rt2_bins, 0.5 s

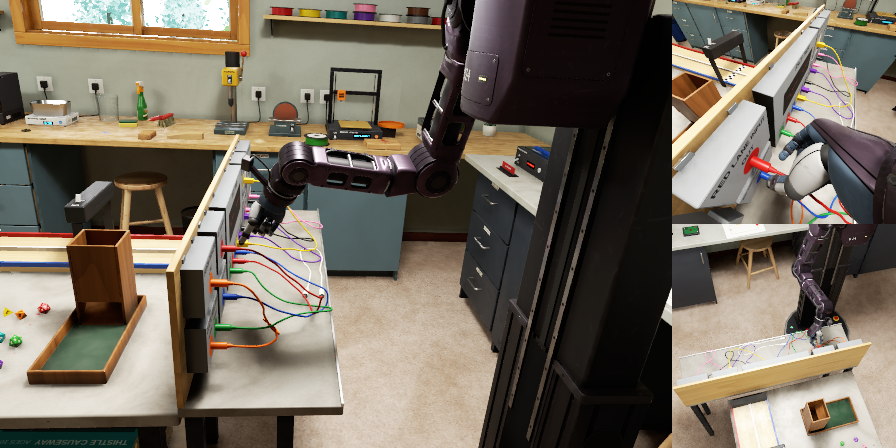R 453 -254 206, 50 30 -81, 3 -94 -33, 12, tips 13 22 105, 13 57 105, 5 37 58, -8 34 54, -18 33 49. Base. Camera 355 651 611, -9 -92 -38, -100 7 6

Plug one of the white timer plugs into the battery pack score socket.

0 93 143 159 86 114 179 212 128 128 128 128 128 128 128 128 131 128 128 128 128 128 129 128 128 128
